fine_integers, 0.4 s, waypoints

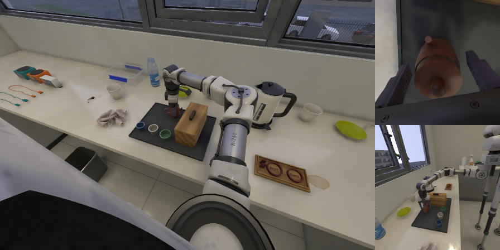R 733 369 63, 1 0 -100, -89 -46 0, 79. Base. Camera 240 35 600, 59 30 -75, 45 -89 0
73304,36874,6295,-26826,16342,-97,7934,0,0,0

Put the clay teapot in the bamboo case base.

73282,36875,5973,-26893,16114,-24,3934,-6,-37,-1
